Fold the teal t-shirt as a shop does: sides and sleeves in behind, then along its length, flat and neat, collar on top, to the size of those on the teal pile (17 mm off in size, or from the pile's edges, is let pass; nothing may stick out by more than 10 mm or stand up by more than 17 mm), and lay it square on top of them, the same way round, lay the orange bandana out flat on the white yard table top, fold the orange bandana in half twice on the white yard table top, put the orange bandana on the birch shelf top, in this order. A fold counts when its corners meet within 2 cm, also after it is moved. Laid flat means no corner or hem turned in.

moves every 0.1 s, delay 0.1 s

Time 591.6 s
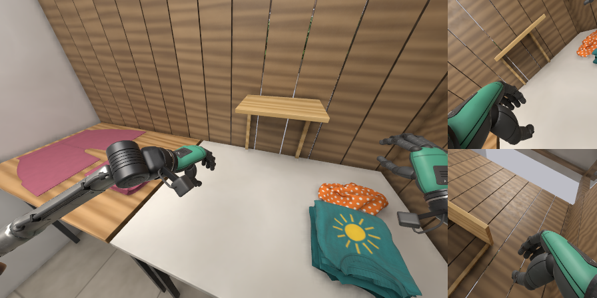C533 R611554336507526596498404527032t515523625i521570626m504570625r487571621l472572609e581600213 L483571330519594528448534421044t515483624i521424626m504424625r487423622l472421609e389567265

R508480503509504502500e515493501
R511484504507505503500e515493501
R512489505504506504500e515492501
R514495506501507505500e516491501
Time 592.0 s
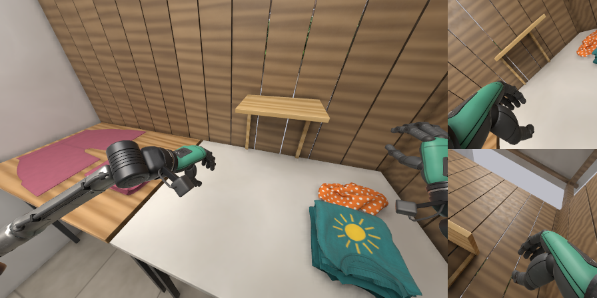C533 R615546337512515598502401515032t515523625i521570626m504570625r487571621l472572609e587598213 L483571330519594528448534421044t515483624i521424626m504424625r487423622l472421609e389567265

R515501508497506505500
R515508509494506506500
R513513510491506506500e515490500
R510519511488505506500e515489500
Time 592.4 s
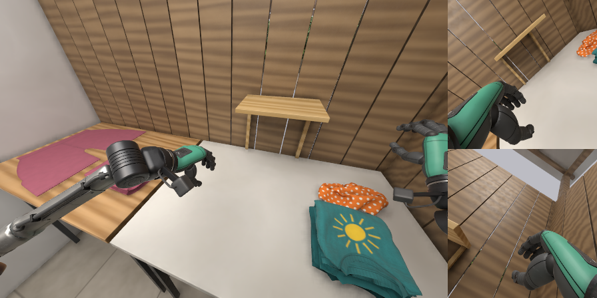C533 R621547341519522596511403520032t515523625i521570626m504570625r487571621l472572609e594594213 L483571330519594528448534421044t515483624i521424626m504424625r487423622l472421609e389567265

R507524511485503505500e515489500
R504527509483501504500e515489500
R499529508482499503500e514489500
R496529507482497502500e513488500
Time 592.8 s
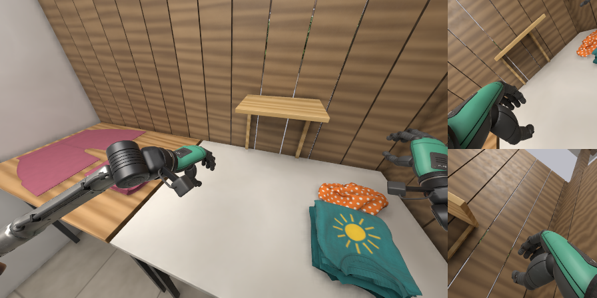C534 R624558345520543588518410539032t515523625i521570626m504570625r487571621l472572609e600589214 L483571330519594528448534421044t515483624i521424626m504424625r487423622l472421609e389567265

R493529505482495501500e512489500
R491527502483494501500e511490500
R490525500484494500500e510491499
R490521499486493500500e509491499
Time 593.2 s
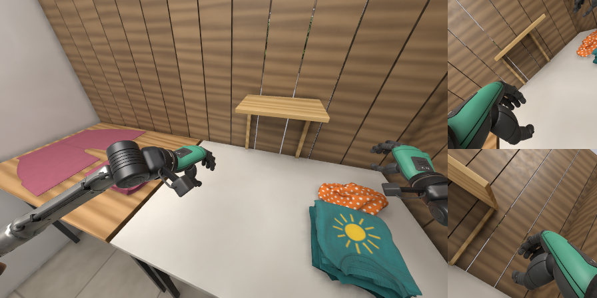C533 R621571346514563576516422561032t515523625i521570626m504570625r487571621l472572609e604585214 L483571330519594528448534421044t515483624i521424626m504424625r487423622l472421609e389567265

R490519498488493500500e507492500
R490515498491494500500e506494500
R492512498493495500500e505495500
R494508498495496500500e504496500
